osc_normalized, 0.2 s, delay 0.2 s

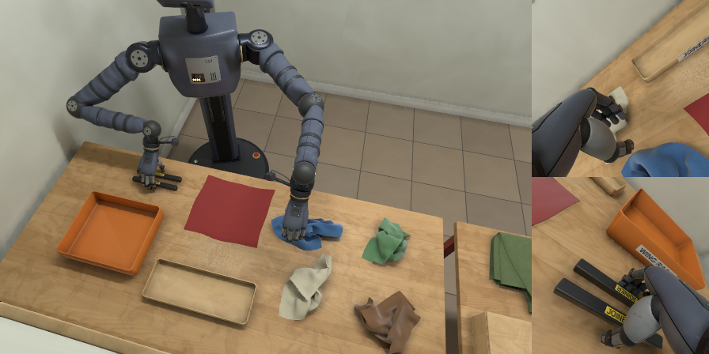R 390 -251 15, 0 0 -100, 93 -36 0, 77, tips 15 1 124, 21 93 125, 4 93 125, -12 94 122, -28 92 108. L 747 252 164, 0 0 -100, -94 35 0, 33, tips 15 -23 125, 21 -71 126, 4 -71 126, -12 -71 121, -28 -74 109. Base. Camera 1194 135 1219, -53 5 -85, 11 99 -1

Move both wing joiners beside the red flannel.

[0.000, 0.000, 0.000, 0.000, 0.000, 0.000, -0.29, 0.000, 0.017, 0.000, 0.000, -0.017, 0.000, 0.000, -0.017, 0.000, 0.000, -0.017, 0.000, 0.000, -0.013, 0.000, 0.000, 0.000, 0.000, 0.000, 0.000, 0.000, 0.30, 0.000, 0.000, 0.000, 0.000, 0.000, 0.000, 0.000, 0.000, 0.000, 0.000, 0.000, 0.000, 0.000, 0.000, 0.000, 0.000, 0.000, 0.000]
